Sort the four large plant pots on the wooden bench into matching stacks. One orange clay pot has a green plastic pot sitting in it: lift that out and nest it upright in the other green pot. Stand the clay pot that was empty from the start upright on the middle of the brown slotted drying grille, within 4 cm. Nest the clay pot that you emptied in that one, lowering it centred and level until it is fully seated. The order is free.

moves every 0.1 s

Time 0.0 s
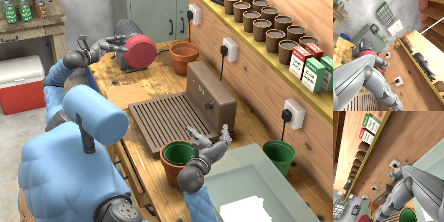C538 R530723514477499597595521523096t517487622i529606624m506607625r482607621e533775412 L456716635599504514515485402096t517513622i529394624m506393625r482393621e377767640

R499499499 L499499499
R498496499 L498496499
R498490498e498493500 L497490498e499493499
R497483498e495486498 L497483498e500487499
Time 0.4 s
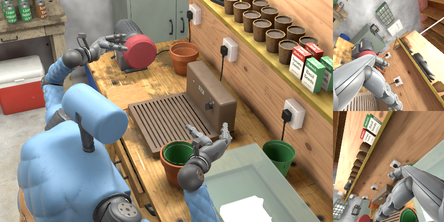C538 R530720514477499597595522523096t517487622i529606623m506607625r482607621e533774412 L456713634599504514515485402096t517513622i529394624m506393625r482393621e376765639

R497477498501500499500e494480498 L497477498e498481498
R498474499e497478501 L498474499500500499500e491473496
R500473499e499477503 L499473500e487470495
R499478499e498481502 L499478499e493476497
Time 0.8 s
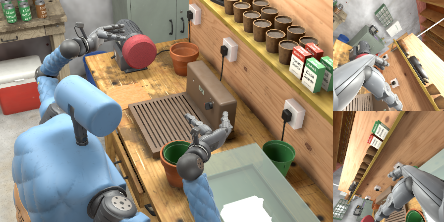C538 R529708513477498597595521523096t517487622i529606623m506607625r482607621e531763412 L455702634599504514515485402096t517513622i529394623m506393625r482393621e372754638

R499482499e497484501 L499482499e499483499
R500484500e497485501 L499483499e501485499
R500484500e497485501 L499483499e501485499
R499483499e496485500 L499483499e502486499
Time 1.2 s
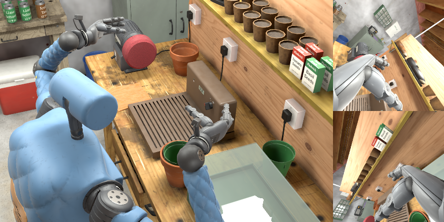C538 R529702514477498597595521523096t517487622i529606623m506607625r482607621e530756412 L455695634599503514515485402096t517513622i529394624m506393625r482393621e372746637

R499481499e496483500 L500481499e504485500
R499480499e497482501 L500480500e506485500
R500482499e497483501 L500482500e508487500
R501483500e497484501 L500483500500500501500e509489501
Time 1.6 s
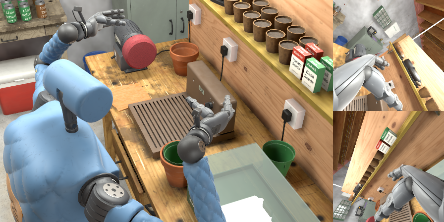C538 R530694514477498597595521523096t517487622i529606624m506607625r482607621e528749411 L456687634599504514515485402096t517513622i529394623m506393625r482393621e374740637

R500485500e496485499 L500485500e511492500
R500490499e494488497 L500490500e511498500
R500497499499500501500 L500497499e509503500
Le505502500
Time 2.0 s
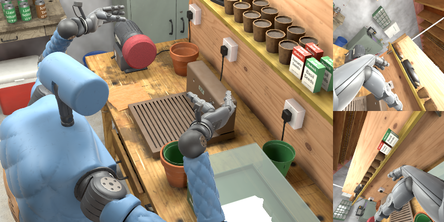C538 R530691514477499597595522523096t517487622i529606624m506607625r482607621e526744410 L456684634599505514515485402096t517513622i529394624m506393625r482393621e378738637

R500499499500500500500
hold
L498498499
R496499501499500499500t500504501i500496501m500496500r500496500 L500500501501500501500t500496501i500504501m500504500r500505500
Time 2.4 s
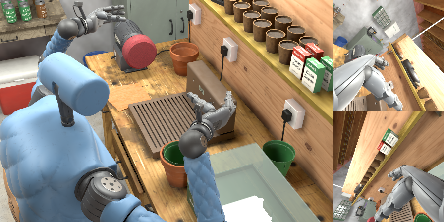C538 R530691514477499597595522523096t517487622i529606624m506607625r482607621e526744410 L456684635599505514515485402096t517513622i529394624m506393625r482393621e379738637

R492502507496499498500t500509502i499491501m500490500r501490500 L506505506502500504500t500491502i499509501m500510500r501510500
R487506515493498497500t500510501i499489501m500488500r501488500 L514512513504500507500t500490501i499511501m500512500r501512500
R480509524489497496500t500512501i499488500m500488500r501489500 L522520520506501511500t500488501i499512500m500512500r501512500
R475512531486496495500t500512500i499488500m500488500r501488500 L528526525508501514500t500489500i499512500m500512500r501512500
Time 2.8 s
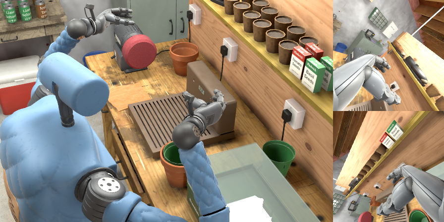C538 R523695522474513596595519524075t517501624i528591625m506593625r483593621e530740417 L464692642597517514515494401075t517500624i528409625m506407625r483408621e378741637

R473514534484495494500t500511500i499489500m500488500r501488500 L530528528509501516500t500489500i499511500m500512500r501512500
R473515533483495493500t500511500i499488500m500488500r501488500 L530529528509501516500t500489500i499511500m500512500r501511500
R474515531483495493500t500511500i499488500m500488500r501488500 L530528528510501516500t500490500i500505500m500505500r500505500
R476516529484495493500t500510500i499488500m500488500r501488500 L529528528510501516500t500497500i500504500m500505500r500504500
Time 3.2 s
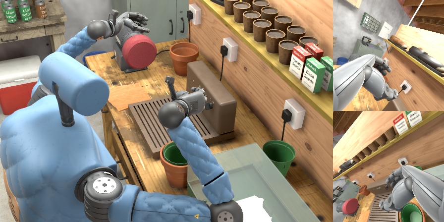C538 R511703537470540587595515527046t517514624i526576625m506577625r485577621e537731437 L477706656590540516513511401051t517487624i527420625m506419625r484419621e381743637

R479517526484495493500t500509500i500495500m500495500r500495500 L528527529510501516500t500498500m500502500
R481519523484494493500t500503500i500496500m500495500r500496500 L528527530510501516500i500502500
R484520521484494493500t500506499i500495499m500497499 L527527530510502516500t500490499i499507499m500503499
R486520519484494493500t500500499i500498500m500499500 L525526531510502516500t500498500i500501500m500501500
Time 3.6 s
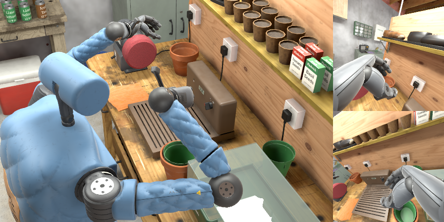C538 R503714547469563571594511532032t517521623i526569624m506571624r485572621e538723453 L489720670578559521505527404042t517482624i526425624m506422624r485421621e389746637

R488521516484494493500t500503500i500498500m500499500 L523525532510502516500i500499500e520502500
R491523513485494493500t501514497i499493498m500496499 L523525532510502515500e521502499
R494524510485493493500t500500501i500501500m500499500 L522525532510502515500m500499500e522502498
R496525507485493492500t499498500 L521525532511502515500e523501498
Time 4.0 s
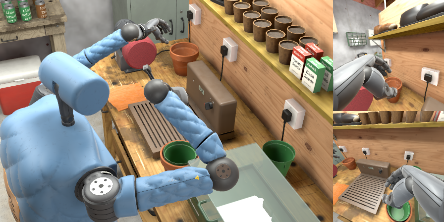C538 R500725552471581550592509539025t517527623i525567624m506569624r485571621e536719463 L498733686562573528493541409046t517484624i526422625m506422625r485421621e397747637

R498526505485493492500t499494501m500502501 L519524533511503515500
R500527503485493493500 L518523535510503516500
R502528500485493493500 L516522535510503515500
R505529497485492492500 L515523535511503515500
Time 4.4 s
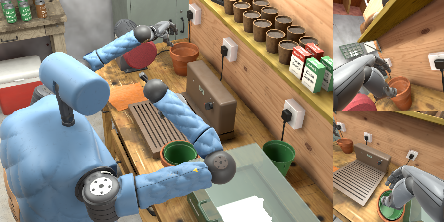C538 R501739553478594527588507547031t517523623i526570625m506570625r485571621e535719469 L505745703544582537477550416046t517484624i526422625m506421625r485421621e408746636

R507530495485492492500e499493500 L514523536511504515500
R509531493486492493500e499493498 L513524534510504514500
R511532491486492493500e501504499 L510527530509503512500
R510536491487493493500 L508529522507502509500
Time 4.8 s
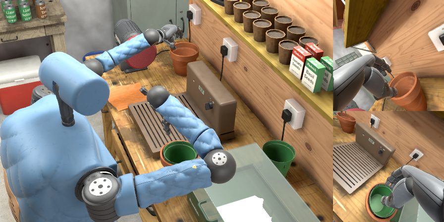C538 R506754550488599503582508556031t517523623i526570625m506571625r485571621e535718469 L509759719529584546462554425046t517484624i526422625m506421625r485421621e421744633

R507540493490495495500 L504523511504501505500
R504539495493496497500 L501514503
R501529497497498498500 L499505499501500500500
R499516498
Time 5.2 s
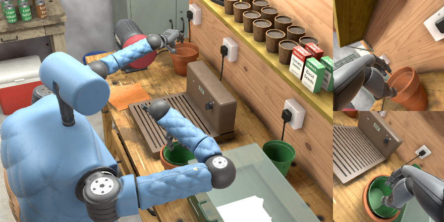C538 R508769548493600494580509559031t517523623i526570625m506571625r485571621e535725470 L510765721526584547459554427046t517484624i526422625m506421625r485421621e426745631

R499506498
hold
R500499499
hold
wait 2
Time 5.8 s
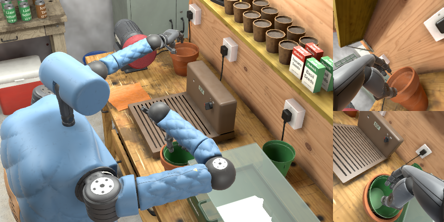C538 R508770548493600495580509559031t517523623i526570625m506571625r485571621e535726470 L510765721526584547459554426046t517484624i526422625m506421625r485421621e426745631

R499498498 L499496497
R499497497 L498495496
hold
R499498498 L498498497
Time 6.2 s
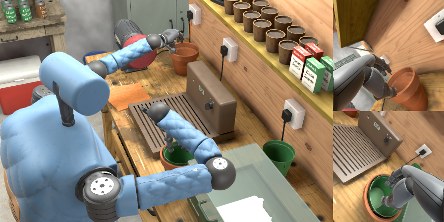C538 R508770548492600495580509559031t517523623i526570625m506571625r485571621e535726470 L510764720526584547459554426046t517484624i526422625m506421625r485421621e425745632

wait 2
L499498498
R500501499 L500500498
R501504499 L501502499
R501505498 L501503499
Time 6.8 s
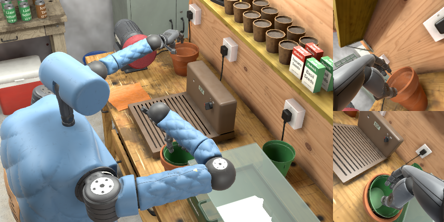C538 R508771548493600495580509559031t517523623i526570625m506571625r485571621e535726470 L510765721526584547459554426046t517484624i526422625m506421625r485421621e426745631

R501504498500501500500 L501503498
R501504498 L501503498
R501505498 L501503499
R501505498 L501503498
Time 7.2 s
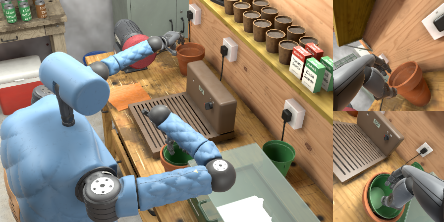C538 R509773548492600494581509558031t517523623i526570625m506571625r485571621e535727470 L511767721526584547459554426046t517484624i526422625m506421625r485421621e427745631

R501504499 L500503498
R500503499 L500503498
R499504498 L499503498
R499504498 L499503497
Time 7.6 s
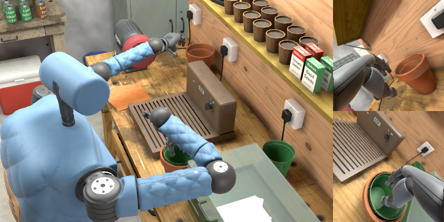C538 R509776548492600495581509558031t517523623i526570625m506571625r485571621e535729469 L512770721526584547459554426046t517484624i526422625m506421625r485421621e428746630

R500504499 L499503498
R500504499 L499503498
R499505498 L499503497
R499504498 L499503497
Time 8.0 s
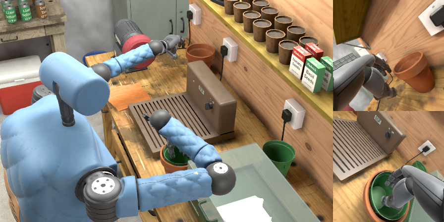C538 R509778548493600494581509558031t517523623i526570625m506571625r485571621e535730469 L512772721526584547459554426046t517484624i526422625m506421625r485421621e429747630

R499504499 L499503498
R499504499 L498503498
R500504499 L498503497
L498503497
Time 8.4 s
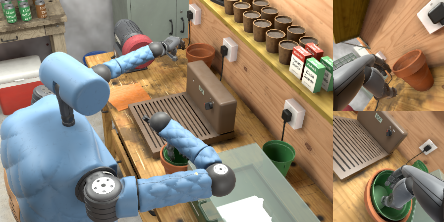C538 R509780548493600495581509558031t517523623i526570625m506571625r485571621e535731469 L512775721526584547459554426046t517484624i526422625m506421625r485421621e429748629

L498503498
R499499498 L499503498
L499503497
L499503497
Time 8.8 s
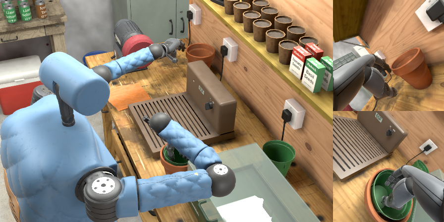C538 R509781548493600495581509558031t517523623i526570625m506571625r485571621e535732469 L512777721526584547459554426046t517484624i526422625m506421625r485421621e429749629

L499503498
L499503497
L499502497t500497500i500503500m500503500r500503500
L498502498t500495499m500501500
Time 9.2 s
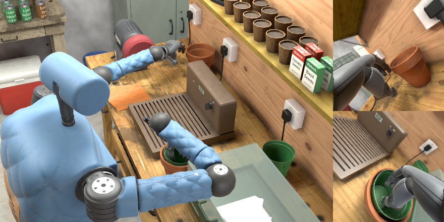C538 R509781548493600495581509558031t517523623i526570625m506571625r485571621e535732469 L512779721526584547459554426046t517484624i526423625m506422625r485422621e430749628

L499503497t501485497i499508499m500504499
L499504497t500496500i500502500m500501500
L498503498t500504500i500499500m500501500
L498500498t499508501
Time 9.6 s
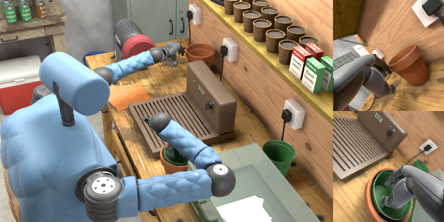C538 R509781548492600495581509558031t517523623i526570625m506571625r485571621e535732469 L512782721526584547459554426035t517477623i526427624m506424624r485424621e431750628

hold
hold
L498496497i500499500
R500503499t500494500i501506500m500506500r500505500 L499490496t500503500i500497500m500497500r500497500
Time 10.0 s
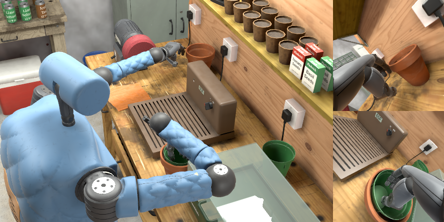C538 R509781548493600495581509558031t517523623i526570625m506571625r485571621e535732469 L512781721526584547459554426041t517482623i526425625m506424624r485424621e431750628

R499508499t500488500i501512500m500512500r499511500 L500483496
R499510498t500484500i502516500m500516500r499514500 L501477496r500498500
R500508498t500482500i502517500m500519499r499514500 L502475496i500499500
R499507497t501473500i502517500m500525499r498523499 L502474496
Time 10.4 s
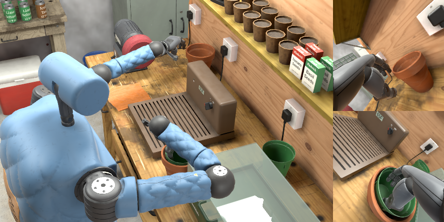C538 R509784548494600495581508558050t515519624i527590625m506582625r484584622e535733469 L512772720526584547460554426047t517485623i526422625m506421624r485421621e430747629

R499506497t503466498i501513501m500530498r497527497 L503476496
R499505497t504461494m500530496r498525496 L502478497
R498504497t505456490i501505499m500528493r498524494 L502482496
R497505496t506452488i501507498m500526492r498525493 L500488497
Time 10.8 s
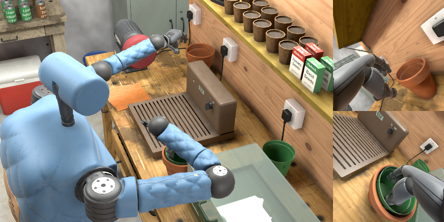C538 R508784547494600495581508558057t515523626i528598626m506595627r483595623e535733470 L514764720526584547459554426047t517485623i526422625m506421624r485421621e430744629

Rt507447487m500527491r498525492
R496504496t508442484i501508497m500528490r497526491
R496505496t509439481m500528490r497526490
R496505496t510435478i501507498m500527490r497526490
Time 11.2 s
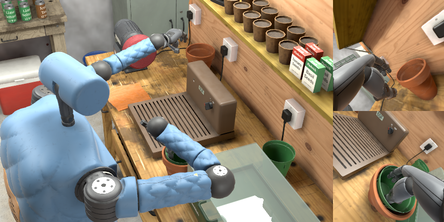C538 R507784547494600495581507558060t515523627i529601624m506599625r483599623e535733470 L514763720526584547459554426047t517485623i526422624m506421624r485421621e430744630

R496505496t511435478m500527490r497526490
R496505496t513434478m500528490r497526489
R496505496t513433478i500504498r497526489
R496505496m500527491r497525488
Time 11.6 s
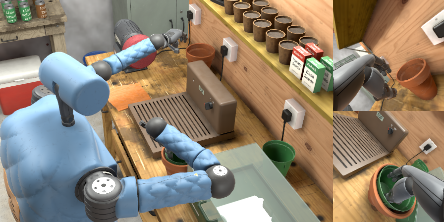C538 R507784546495600496581506558061t517525627i529603624m506601624r483600622e535733470 L514764720526584547459554426047t517485623i526422624m506421624r485421621e430744630

R495505496r497526488
R495506495i500501500 L499498498
R495506495i500499501r497527488
Ri500497501r497528488
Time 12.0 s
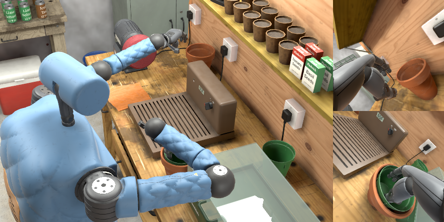C538 R506784546496600496581506558062t517525627i529603624m506602624r483600622e535733470 L514764720526584547459554426047t517485623i526422624m506421624r485421621e430744630

Ri500496501r497528487
Ri500499501r497528487
Ri500502500m500526492r497528487
Rr497529487
Rr497530486
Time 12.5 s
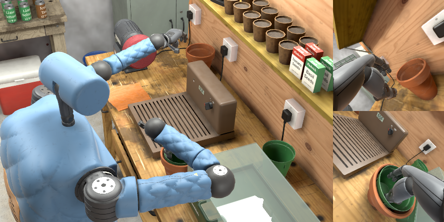C538 R506784546496600496581506558062t517525627i529603625m506603624r483600622e535733470 L514764720526584547459554426047t517485623i526422624m506421624r485421621e430744630

Rm500525492
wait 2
Rr497530485
hold
Rm500524493
R498500497m500523493
R497493496r497531485
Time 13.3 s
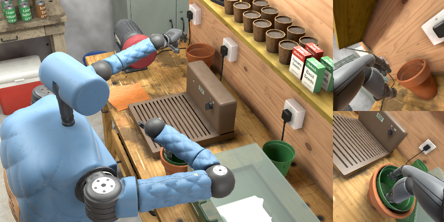C538 R506783546495600496581506558062t517524627i529602625m506603625r483600622e535733470 L514764720526584547459554426047t517485623i526422624m506421624r485421621e430744630

R497480497r497532485
R499466498
R499457499r497533485
R501451499
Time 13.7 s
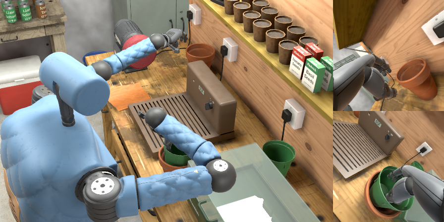C538 R505771545493600495581509558063t517523627i529602625m506603626r483599622e535726469 L514763720526584547459554426047t517485623i526422624m506421624r485421621e430744630

R506450500
R513453502500501500500i500502499m500524491r497534484
R526469506i500503499r497535484e498476491
R540488510500501500500e500488490 Le502496499
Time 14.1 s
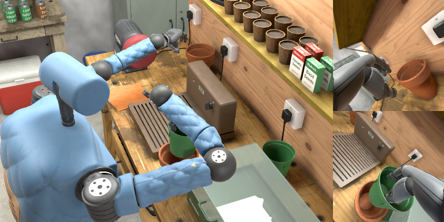C538 R512752547492600495581509558062t517522627i528600625m506601626r483599622e534714467 L514764720526584547459554426047t517485623i526422624m506421624r485421621e430744630

R549500511500502500500i500503499
R550504512m500525490
R550505511501502499500
R549504510
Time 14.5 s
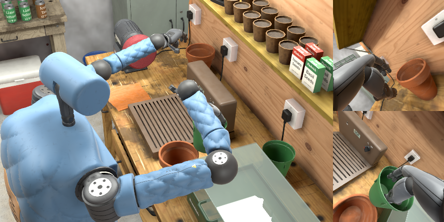C538 R534753554492600494583510555062t517522627i529601625m506601625r483599622e535716466 L514764720526584547459554426047t517485623i526422624m506421624r485421621e430743630

R550503508501502499500r496535483
R550503507501502499500m500527491
R550503504501502499500i500504499
R551502502500502498500m500528491
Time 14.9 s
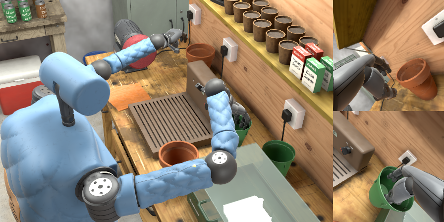C538 R556755558492600495584509553062t517522627i528600625m506601625r483599622e535718469 L514764720526584547459554426047t517485623i526422624m506421624r485421621e430743630

R551500500500502498500i500504499r496536483
R550499497501503499500i500504498m500528490
R550498494501503499500
R549497491501503499500i501505498
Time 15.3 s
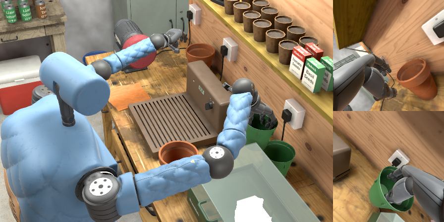C538 R579755558492600496586509550062t517522627i528600625m506601625r483599623e533718475 L514764720526584547459554426047t517485623i526422624m506421624r485421621e429743630

R543498490
R535501490500502498500m500528490
R522506492i501506498
R509510495m500528490
